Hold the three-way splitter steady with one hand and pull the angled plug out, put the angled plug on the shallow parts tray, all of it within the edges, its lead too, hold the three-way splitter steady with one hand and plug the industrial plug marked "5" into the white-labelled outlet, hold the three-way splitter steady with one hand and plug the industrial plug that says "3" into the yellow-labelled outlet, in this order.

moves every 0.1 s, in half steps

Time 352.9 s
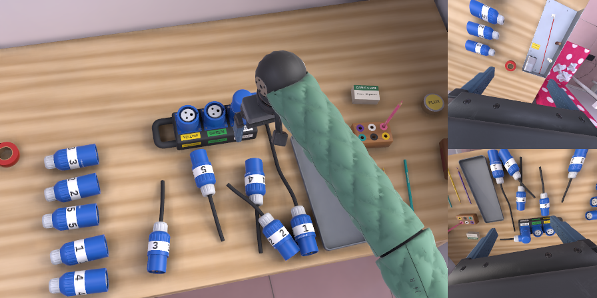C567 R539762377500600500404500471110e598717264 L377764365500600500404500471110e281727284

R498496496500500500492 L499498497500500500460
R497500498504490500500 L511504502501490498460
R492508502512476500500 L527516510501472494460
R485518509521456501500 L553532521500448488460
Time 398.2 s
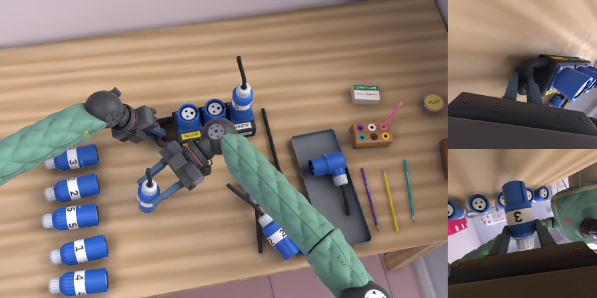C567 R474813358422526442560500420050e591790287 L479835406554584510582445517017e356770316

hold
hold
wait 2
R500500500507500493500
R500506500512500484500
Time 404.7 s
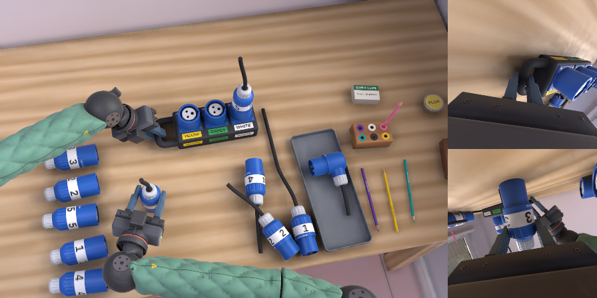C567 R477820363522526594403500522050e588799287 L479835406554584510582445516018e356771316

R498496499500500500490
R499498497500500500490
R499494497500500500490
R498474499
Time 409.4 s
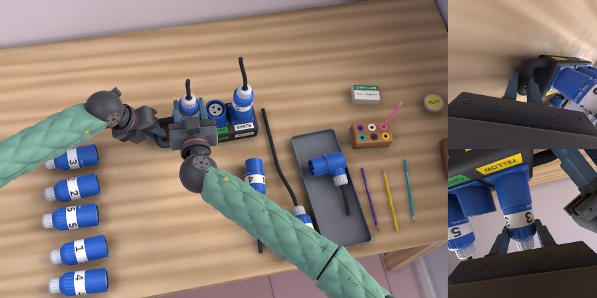C567 R498805416486524596401501486050e598779279 L479835406553584510582446516018e357771316

R498534499
R498522499494500499500
R498510499497500501500
R498498499
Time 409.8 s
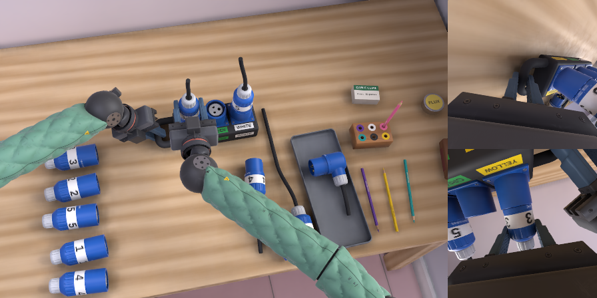C567 R498805416486525596401500486050e598779278 L479835406553584510582446517018e357771316

R497490498
R498490496498500499500
R498494496
R500496496
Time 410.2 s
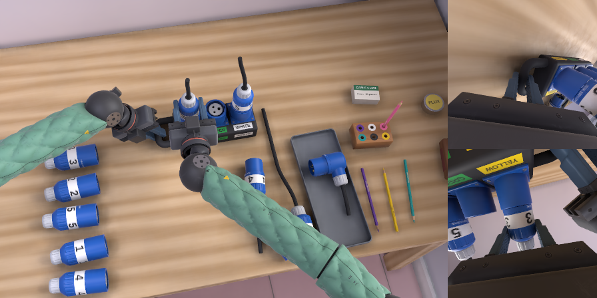C567 R498805416486525596401501486050e598779278 L479835407553584510582446516018e356770316

hold
hold
hold
hold
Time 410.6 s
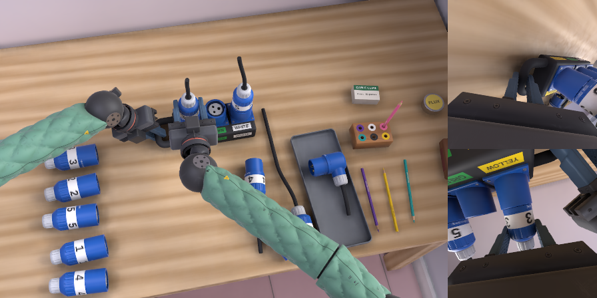C567 R498805416486525596401501486050e598778278 L479835406553584511582446516017e356770316

hold
hold
hold
hold
hold
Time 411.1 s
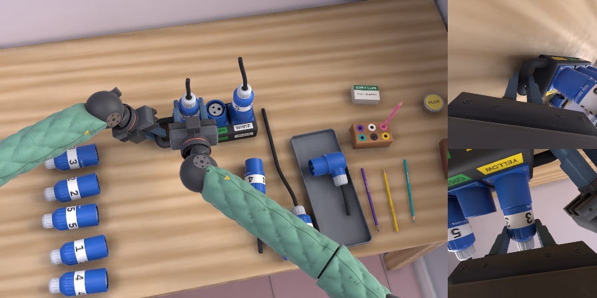C567 R498805416486525596401501486050e598778278 L479835406553584510582446516018e356770316

R497496498500500500518 L499496497500500500510
L499498497500500500509
L499498497
hold
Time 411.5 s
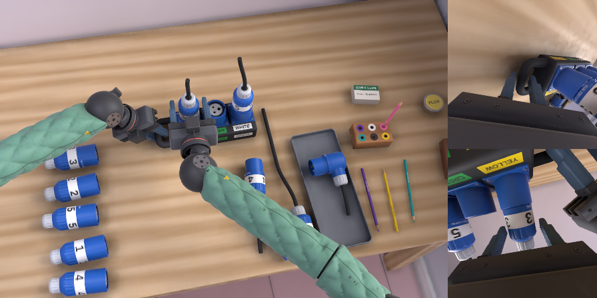C567 R498805416486525596401501486068e598778278 L480835406554584510582445516027e356770316

R501496491 L495492497
R502490473 L483474494
R505482449 L466454491
R506470426 L445438487
